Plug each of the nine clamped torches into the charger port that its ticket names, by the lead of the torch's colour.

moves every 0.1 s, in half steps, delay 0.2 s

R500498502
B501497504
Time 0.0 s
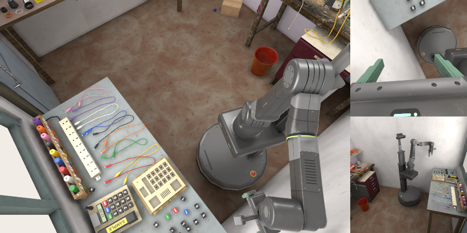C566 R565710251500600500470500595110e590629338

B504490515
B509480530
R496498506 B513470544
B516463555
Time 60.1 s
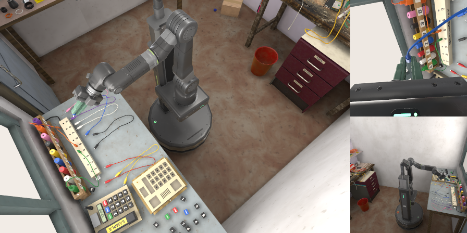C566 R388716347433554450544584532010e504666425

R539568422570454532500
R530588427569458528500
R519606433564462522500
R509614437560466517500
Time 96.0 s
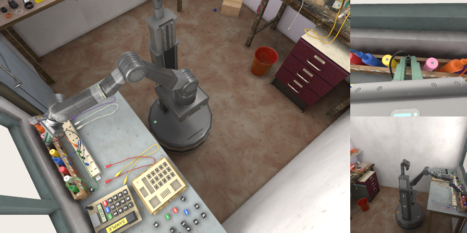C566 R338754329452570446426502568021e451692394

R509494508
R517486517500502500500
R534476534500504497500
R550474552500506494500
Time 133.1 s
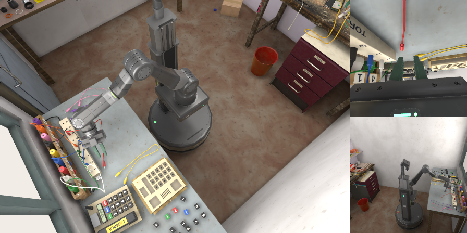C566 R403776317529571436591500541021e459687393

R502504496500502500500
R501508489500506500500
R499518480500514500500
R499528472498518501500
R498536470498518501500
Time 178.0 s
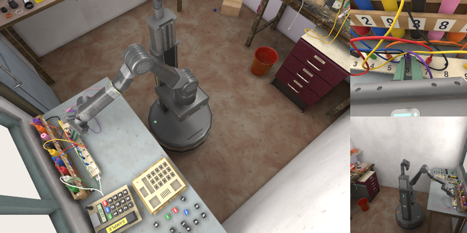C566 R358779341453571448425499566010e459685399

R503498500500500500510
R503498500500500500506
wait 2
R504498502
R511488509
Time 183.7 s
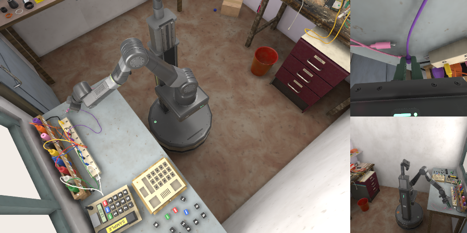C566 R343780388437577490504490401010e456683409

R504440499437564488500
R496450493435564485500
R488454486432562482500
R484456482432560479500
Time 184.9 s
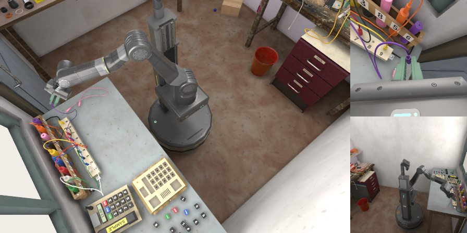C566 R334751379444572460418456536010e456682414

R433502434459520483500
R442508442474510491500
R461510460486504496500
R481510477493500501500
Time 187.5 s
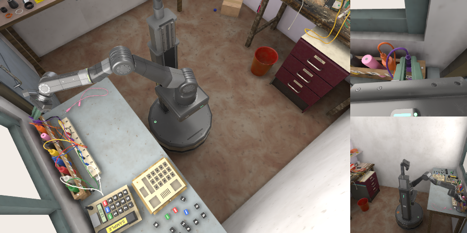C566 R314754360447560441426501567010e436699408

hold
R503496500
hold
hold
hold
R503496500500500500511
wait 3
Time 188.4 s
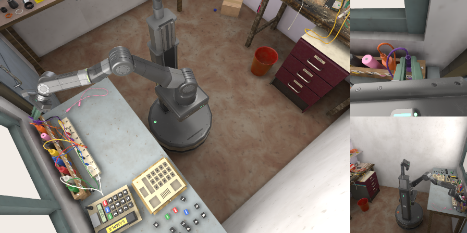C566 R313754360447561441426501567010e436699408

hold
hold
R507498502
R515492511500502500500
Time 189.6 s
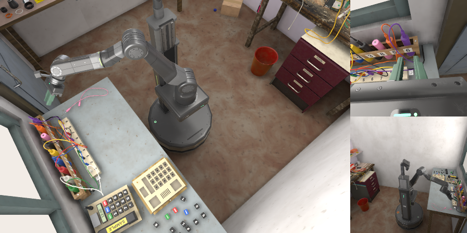C566 R334746383446565446446522581021e456681420

R531522536453564445500
R523526527452564444500
R518528521449564444500
R516528518449566444500
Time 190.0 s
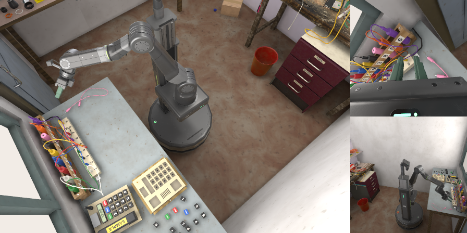C566 R342751392448568448502562578021e461678423

R515528514450566445500
R512532511452566444500
R508534512452566444500
R505536509452566444500
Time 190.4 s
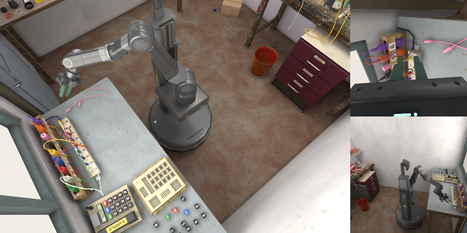C566 R344758396451569447562570535021e459679424

R504540507453566442500
R501550504456566443500
R496556501459564446500
R490558498466556450500
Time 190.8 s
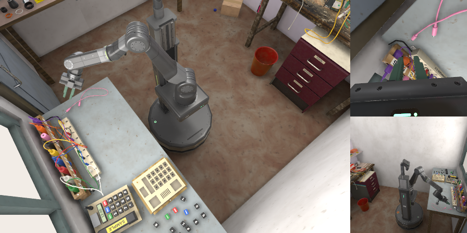C566 R345766397454571446588543482021e456681425

R488554495473542460500
R491542492484526475500
R495524494492512488500
R497508497496504495500
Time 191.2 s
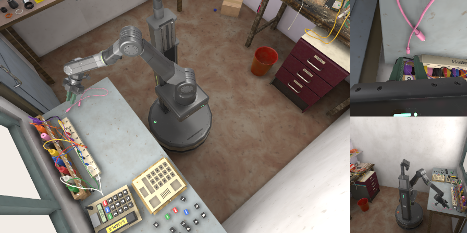C566 R342778397459573446582504444021e448686425

hold
hold
R503498500501500502500
hold
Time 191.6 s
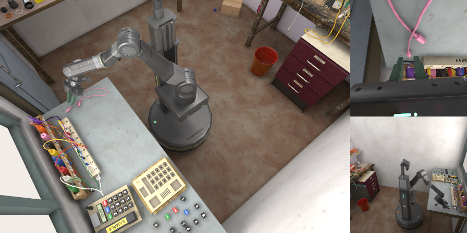C566 R341780396460573445581500441021e445688424

hold
R497502490
R490506479
R481518469498498501500
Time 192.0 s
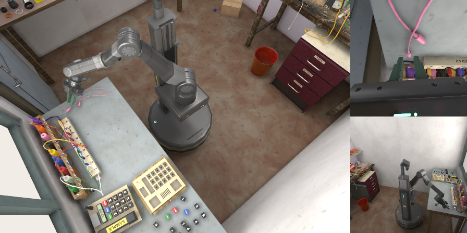C566 R341781395459573445580500441021e445688424

R477526464
R485526476
R494518490
R500510497
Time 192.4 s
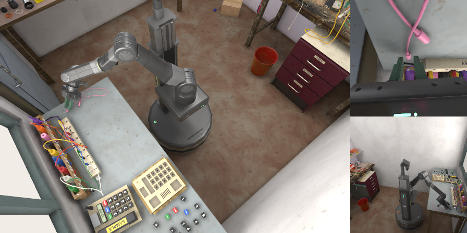C566 R336786389460573444581500441021e440693421

hold
hold
R503498500498500501479
hold
R503498500500500500500
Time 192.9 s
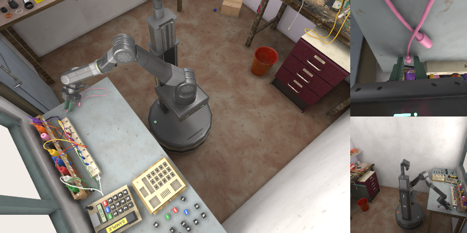C566 R336787389459573444581500441021e439693421

hold
hold
hold
hold
hold
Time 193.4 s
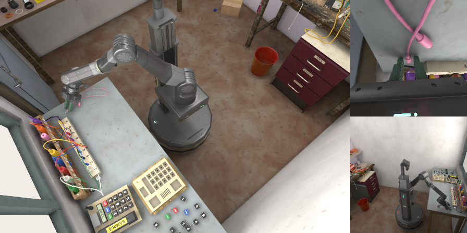C566 R336787389459572444581500441021e439693421

hold
hold
R504486499503498503500
R507472499505496506500
R521454500519486516500
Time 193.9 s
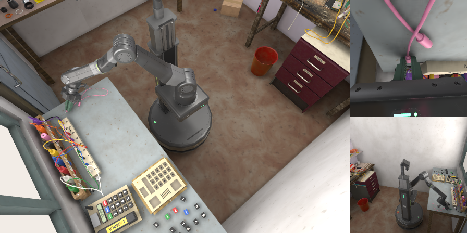C566 R336787389459572444581501442010e440693421

R536444499535474525500
R548446491550462531500
R552460484561452535500
R549472474567444535500
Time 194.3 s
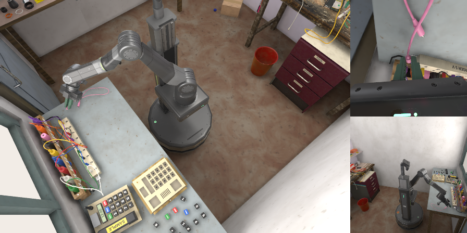C566 R343776388456577454588527461010e451685418

R545480467565440534500
R538486462564438532500
R537488460566436531500
R535490457564434529500
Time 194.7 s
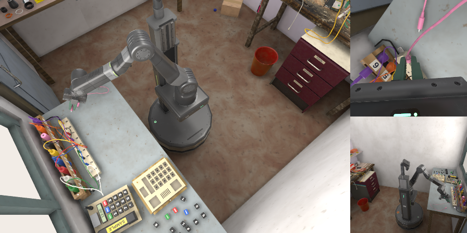C566 R352772381451583474581555523010e462679412

R533494456562434529500
R530496456562432529500
R528496455560432527500
R517500459556434526500
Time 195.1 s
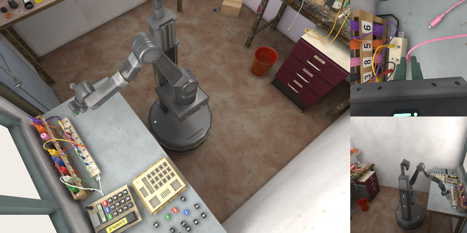C566 R358770373444581486548546575010e467678407

R506506461552440524500
R486514468542454519500
R465516472530468514500
R443516473520480512500
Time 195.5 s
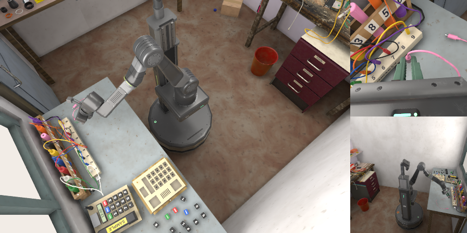C566 R360772363434574490496510599010e468679402

R434512472512488511500
R446508477504494507500
R467500486498498504500
R486496493
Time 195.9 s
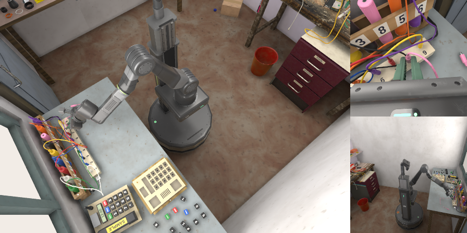C566 R347775357430571491485498599010e459686396

hold
hold
hold
hold
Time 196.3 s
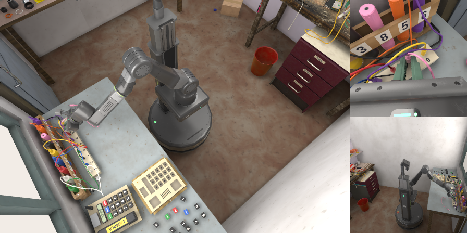C566 R345775357430570490485499599010e457687396

hold
hold
hold
hold
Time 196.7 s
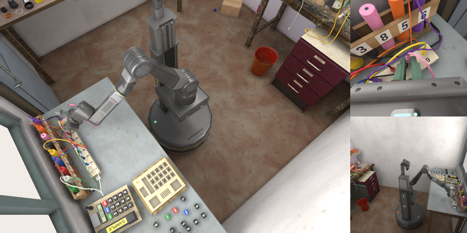C566 R345775357430570490485499599010e457687396

hold
hold
R500498500
R498500501
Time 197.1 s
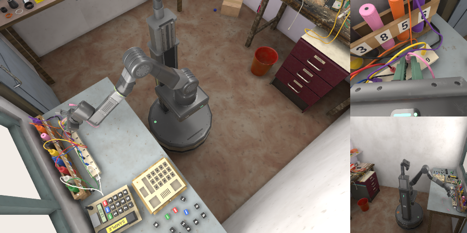C566 R345775357430570490485499599010e457687396

R500502503501500502500
R501506502
R503510500
R503516500
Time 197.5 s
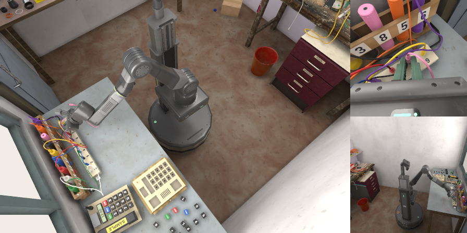C566 R345776357429570490485498599010e457687396

R503522500
R501528502
R501532502
R501536502
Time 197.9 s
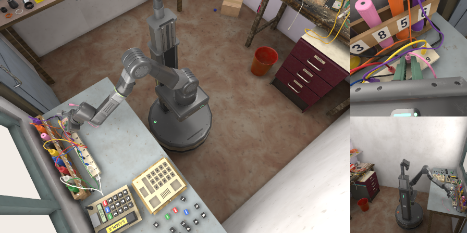C566 R345778357428569490485499599010e456688396

R501534502
R501522502
R501512502
R501502502
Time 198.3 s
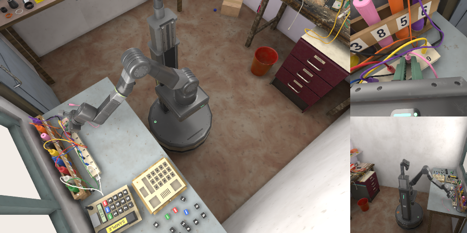C566 R345779357428568489485499599010e455688396

R503494500
R503492500
hold
hold
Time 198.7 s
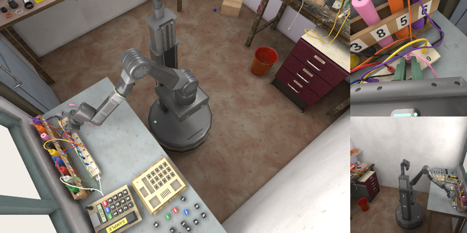C566 R345779357429570490485498599010e456688395

R503498500
hold
hold
hold
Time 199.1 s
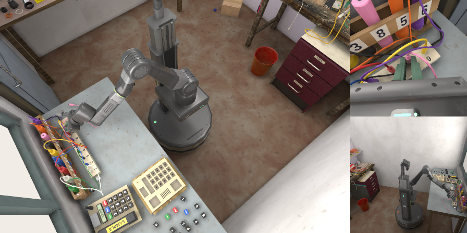C566 R345779357429570490485499599010e456688395

hold
hold
hold
hold
R503498500500500500511
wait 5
R506498500
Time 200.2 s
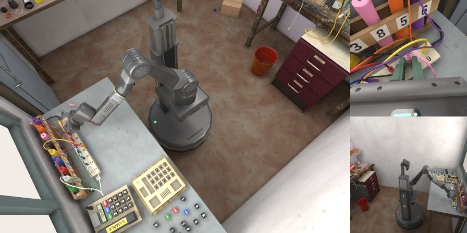C566 R345779357429570490485499599021e456688395

R514488501
R529476504500498500500
R555464509503494500500
R574456510507490502500
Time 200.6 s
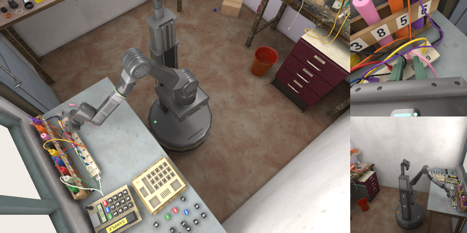C566 R347777357429570490484499599021e458686397

R588452511513480502500
R587454513520472504500
R565468515529466507500
R540484519541460507500
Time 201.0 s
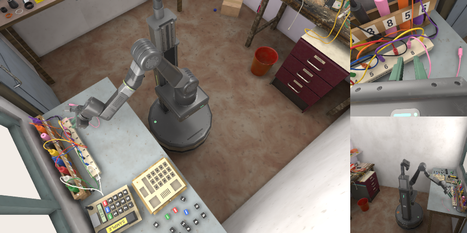C566 R363768359430570487473491596021e474676404

R518494530554452511500
R504498539566442512500
R495504546573438511500
R486506549576438512500
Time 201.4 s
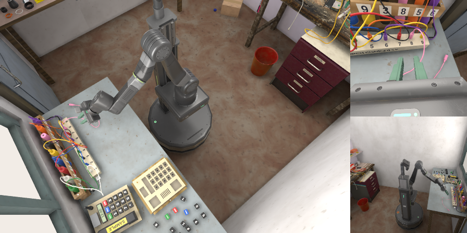C566 R370764365429569487446458573021e479673409

R480508551576438512500
R480510551576438509500
R479512552576438506500
R476512552576438506500
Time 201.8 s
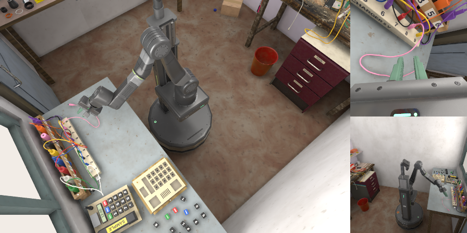C566 R367766376428569493430429508021e476673411

R472514550578438505500
R469518550578438502500
R465524548575438499500
R462528545572440499500
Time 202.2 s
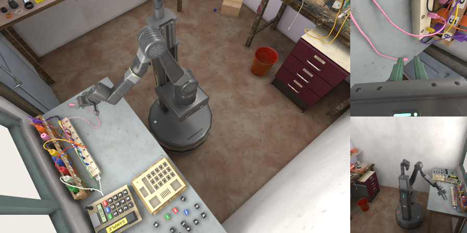C566 R361770387428569499446443438021e471675412

R459532538566448497500
R461534528554456496500
R469528516534470497500
R481518508519484497500
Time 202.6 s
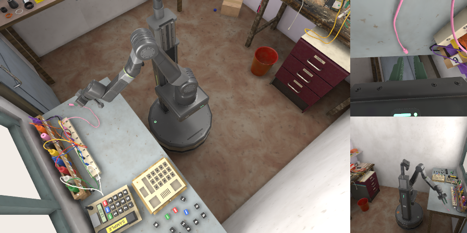C566 R353776395429570505476482405021e463678412

R493508504
hold
hold
R492502499501500502500
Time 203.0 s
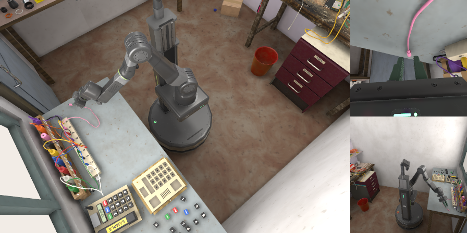C566 R348780398430571506491500400021e457682412

R479506500
R466518500
R460524503
R473526502
